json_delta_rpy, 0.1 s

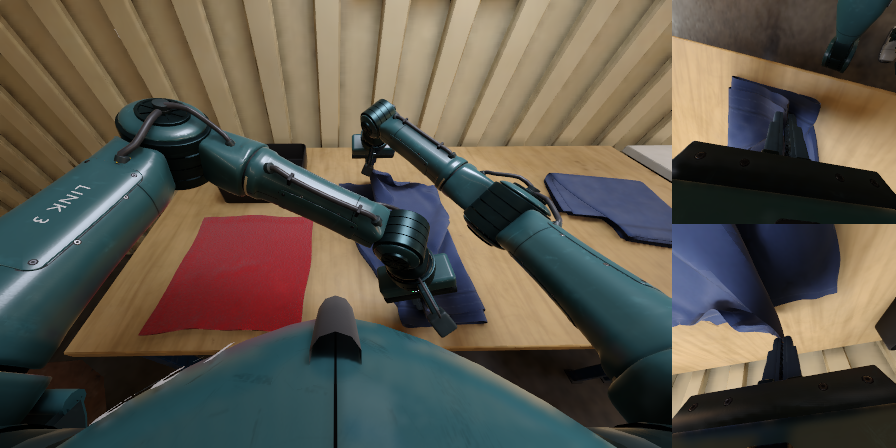R 705 -105 901, 53 -6 -85, 4 100 -5, 1. L 283 -166 867, -1 -40 -92, 0 92 -40, 5. Base. Head 0 48. Camera 108 0 1284, 67 0 -74, 0 -100 0

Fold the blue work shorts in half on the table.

{"right": {"position": {"x": 0.5, "y": 7.1, "z": -8.4}, "rotation": {"roll": -1.1, "pitch": -0.3, "yaw": -0.5}, "grip": 0.00}, "left": {"position": {"x": 0.4, "y": 2.6, "z": -3.7}, "rotation": {"roll": -1.9, "pitch": 0.0, "yaw": -0.1}, "grip": 0.06}}
